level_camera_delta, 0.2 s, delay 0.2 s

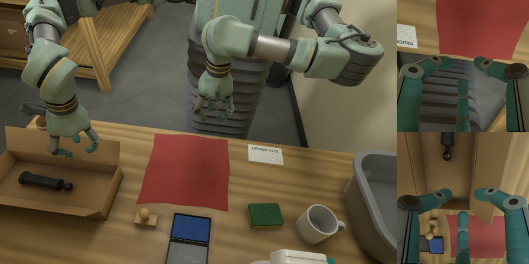R -289 501 365, -12 99 0, 56 6 83, 38, tips 0 -27 147, 24 14 146, -23 13 146. L 68 472 484, 0 100 0, -85 0 -53, 37, tips 0 27 147, 23 -13 147, -23 -13 147. Camera 676, 5 75 65, 100 -6 0

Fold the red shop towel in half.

R576479567501491495499t500500500i500500500m500500500 L525535519500459500501t500501501i500500500m500500500
